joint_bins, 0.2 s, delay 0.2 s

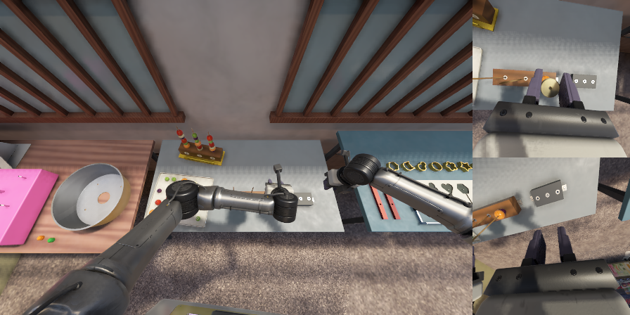R joints 69 66 -94 111 73 -71 48, 436 -355 318, 0 0 -100, 0 -100 0, 24. L joints 45 -2 -87 95 6 -98 -92, 422 -134 296, 63 1 -78, 2 -100 0, 31. Torso joints 553. Base. Head 6 64. Camera 221 6 941, 43 4 -90, 10 -99 0

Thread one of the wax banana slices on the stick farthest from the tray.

128 128 128 128 128 128 128 66 121 127 122 112 121 144 133 70 128 128 128 128 128 128
